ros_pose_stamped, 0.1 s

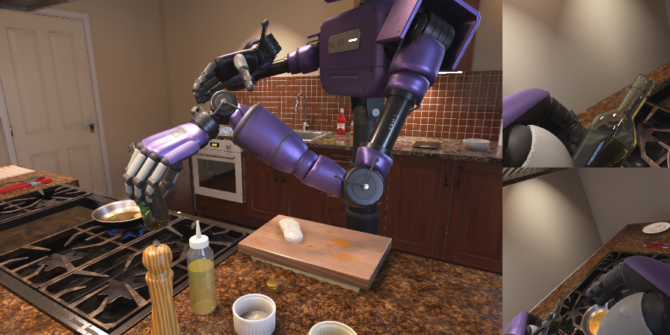R 624 42 468, 26 77 -58, 94 -35 -3, 168, tips 26 -19 216, 37 182 218, 7 183 219, -22 184 213, -49 181 180. L 895 312 182, 35 -12 -93, -81 -54 -23, 55, tips 26 -42 217, 37 -123 219, 7 -123 219, -22 -119 213, -48 -122 191. Camera 794 1336 504, -20 -95 -25, -98 21 -3
right_pose: {position: {x: 0.6238, y: 0.0423, z: 0.4681}, orientation: {x: -0.734, y: -0.501, z: -0.368, w: 0.275}}
right_gripper: {position: 0.1680}
right_thumb: {thumb_x: 0.0262, thumb_y: -0.0185, thumb_z: 0.2162}
right_index: {index_x: 0.0369, index_y: 0.1824, index_z: 0.2183}
right_middle: {middle_x: 0.0070, middle_y: 0.1831, middle_z: 0.2193}
right_ring: {ring_x: -0.0219, ring_y: 0.1838, ring_z: 0.2128}
right_little: {little_x: -0.0491, little_y: 0.1807, little_z: 0.1800}
left_pose: {position: {x: 0.8946, y: 0.3124, z: 0.1819}, orientation: {x: -0.857, y: 0.480, z: -0.184, w: 0.033}}
left_gripper: {position: 0.0552}
left_thumb: {thumb_x: 0.0264, thumb_y: -0.0416, thumb_z: 0.2174}
left_index: {index_x: 0.0365, index_y: -0.1227, index_z: 0.2192}
left_middle: {middle_x: 0.0067, middle_y: -0.1234, middle_z: 0.2190}
left_ring: {ring_x: -0.0218, ring_y: -0.1192, ring_z: 0.2128}
left_little: {little_x: -0.0480, little_y: -0.1223, little_z: 0.1913}

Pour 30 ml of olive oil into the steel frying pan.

right_pose: {position: {x: 0.6233, y: 0.0419, z: 0.4679}, orientation: {x: -0.733, y: -0.502, z: -0.367, w: 0.275}}
right_thumb: {thumb_x: 0.0261, thumb_y: -0.0185, thumb_z: 0.2162}
right_middle: {middle_x: 0.0069, middle_y: 0.1831, middle_z: 0.2193}
right_ring: {ring_x: -0.0220, ring_y: 0.1838, ring_z: 0.2128}
left_pose: {position: {x: 0.9264, y: 0.2815, z: 0.1751}, orientation: {x: -0.854, y: 0.494, z: -0.143, w: 0.076}}
left_gripper: {position: 0.0407}
left_thumb: {thumb_x: 0.0291, thumb_y: -0.0733, thumb_z: 0.2093}
left_index: {index_x: 0.0359, index_y: -0.1043, index_z: 0.2151}
left_middle: {middle_x: 0.0070, middle_y: -0.1143, middle_z: 0.2168}
left_ring: {ring_x: -0.0218, ring_y: -0.1157, ring_z: 0.2120}
left_little: {little_x: -0.0480, little_y: -0.1222, little_z: 0.1913}
